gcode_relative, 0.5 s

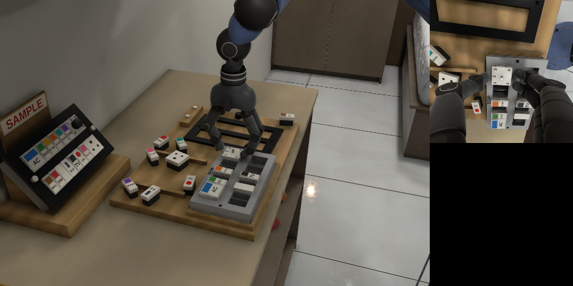R 718 -49 94, -1 1 -100, -99 16 1, 47, tips 0 -36 177, 15 34 178, -15 34 178. Base. Camera 587 876 697, 16 -83 -54, -98 -18 -1

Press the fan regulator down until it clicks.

G91 G1 X28.7 Y-4.5 Z14.4 A-0.6 B-0.2 C0.0 S47.4
